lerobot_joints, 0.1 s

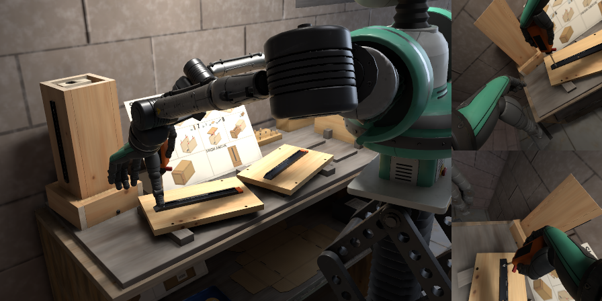R joints 88 -11 -90 63 54 -63 54, 517 235 1040, 5 1 -100, 88 47 5, 37, tips 15 19 124, 21 71 125, 5 71 125, -13 71 121, -28 89 109. L joints 34 111 -47 121 98 -34 2, 395 398 1039, -1 -1 -100, -97 26 1, 96, tips 15 12 123, 21 -106 124, 4 -106 125, -13 -107 122, -28 -104 102. Torso joints 340. Base. Camera -207 944 1454, 54 -75 -38, -82 -58 -3
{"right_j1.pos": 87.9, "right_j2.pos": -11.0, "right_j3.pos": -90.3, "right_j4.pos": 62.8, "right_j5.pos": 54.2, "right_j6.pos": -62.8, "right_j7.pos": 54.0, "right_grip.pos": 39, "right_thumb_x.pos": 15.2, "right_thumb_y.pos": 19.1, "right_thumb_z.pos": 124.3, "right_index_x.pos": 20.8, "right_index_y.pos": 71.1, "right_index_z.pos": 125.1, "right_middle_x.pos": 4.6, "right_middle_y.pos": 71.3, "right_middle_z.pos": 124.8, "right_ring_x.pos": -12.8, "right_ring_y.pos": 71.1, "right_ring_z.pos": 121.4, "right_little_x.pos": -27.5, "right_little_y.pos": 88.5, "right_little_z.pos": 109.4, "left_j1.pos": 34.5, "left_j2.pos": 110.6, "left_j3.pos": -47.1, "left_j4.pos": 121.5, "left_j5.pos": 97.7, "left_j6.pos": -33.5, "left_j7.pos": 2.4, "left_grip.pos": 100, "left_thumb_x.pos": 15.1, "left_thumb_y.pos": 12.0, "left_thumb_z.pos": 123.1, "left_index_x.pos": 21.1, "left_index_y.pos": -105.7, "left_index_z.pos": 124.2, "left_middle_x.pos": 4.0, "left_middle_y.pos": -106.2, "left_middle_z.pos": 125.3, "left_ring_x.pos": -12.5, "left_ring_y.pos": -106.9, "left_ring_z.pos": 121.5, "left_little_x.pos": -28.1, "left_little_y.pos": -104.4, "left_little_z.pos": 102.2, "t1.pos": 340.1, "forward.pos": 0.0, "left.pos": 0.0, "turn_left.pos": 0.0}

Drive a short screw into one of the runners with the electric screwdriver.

{"right_j1.pos": 87.4, "right_j2.pos": -8.2, "right_j3.pos": -89.4, "right_j4.pos": 63.9, "right_j5.pos": 59.7, "right_j6.pos": -57.6, "right_j7.pos": 41.8, "right_grip.pos": 23, "right_thumb_x.pos": 15.8, "right_thumb_y.pos": 38.2, "right_thumb_z.pos": 120.3, "right_index_x.pos": 20.2, "right_index_y.pos": 61.6, "right_index_z.pos": 123.1, "right_middle_x.pos": 4.2, "right_middle_y.pos": 66.0, "right_middle_z.pos": 124.0, "right_ring_x.pos": -12.6, "right_ring_y.pos": 68.1, "right_ring_z.pos": 120.6, "right_little_x.pos": -27.8, "right_little_y.pos": 89.9, "right_little_z.pos": 108.7, "left_j1.pos": 34.4, "left_j2.pos": 110.5, "left_j3.pos": -47.2, "left_j4.pos": 121.5, "left_j5.pos": 97.5, "left_j6.pos": -33.5, "left_j7.pos": 2.6, "left_grip.pos": 100, "left_thumb_x.pos": 15.1, "left_thumb_y.pos": 12.0, "left_thumb_z.pos": 123.1, "left_index_x.pos": 21.1, "left_index_y.pos": -105.7, "left_index_z.pos": 124.2, "left_middle_x.pos": 4.0, "left_middle_y.pos": -106.2, "left_middle_z.pos": 125.3, "left_ring_x.pos": -12.5, "left_ring_y.pos": -106.9, "left_ring_z.pos": 121.5, "left_little_x.pos": -28.1, "left_little_y.pos": -104.4, "left_little_z.pos": 102.2, "t1.pos": 340.8, "forward.pos": 0.0, "left.pos": 0.0, "turn_left.pos": 0.0}
